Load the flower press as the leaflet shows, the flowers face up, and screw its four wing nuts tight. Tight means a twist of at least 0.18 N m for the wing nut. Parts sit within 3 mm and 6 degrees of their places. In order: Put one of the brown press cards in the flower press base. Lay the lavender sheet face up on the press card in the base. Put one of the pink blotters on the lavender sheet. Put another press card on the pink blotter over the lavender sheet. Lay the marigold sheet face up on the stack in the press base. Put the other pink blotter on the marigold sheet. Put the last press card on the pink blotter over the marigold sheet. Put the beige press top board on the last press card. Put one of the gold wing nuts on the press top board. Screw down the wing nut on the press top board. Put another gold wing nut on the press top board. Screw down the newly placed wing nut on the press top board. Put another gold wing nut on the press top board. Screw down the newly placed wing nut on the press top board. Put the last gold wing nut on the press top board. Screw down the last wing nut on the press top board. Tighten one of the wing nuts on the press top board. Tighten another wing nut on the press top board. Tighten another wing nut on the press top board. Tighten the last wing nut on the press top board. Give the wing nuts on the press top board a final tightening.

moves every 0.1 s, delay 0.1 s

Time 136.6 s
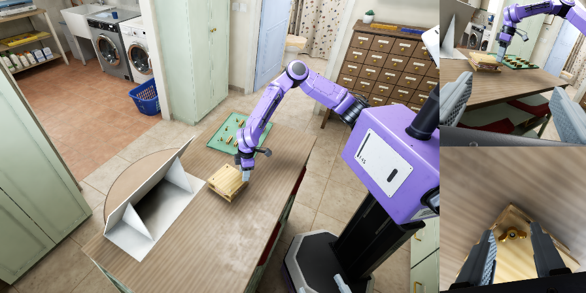C542 R524702422500600500527500404043e573612481 L564677307472494596595487527094e649633263

R500500500501432500500
R500501500500432500500
R500500501500431500500e499517509
R500500500500431500500
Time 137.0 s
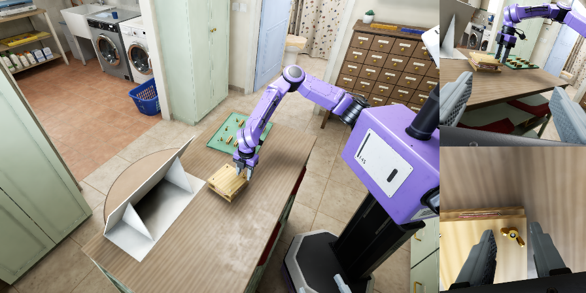C542 R524702422500600500593500464043e573620485 L564677307472494596595487527094e649633263

R500500500500431501500
R500500500500431500500e500515507
R501500500500431500500
R501500500501431500500e499517505
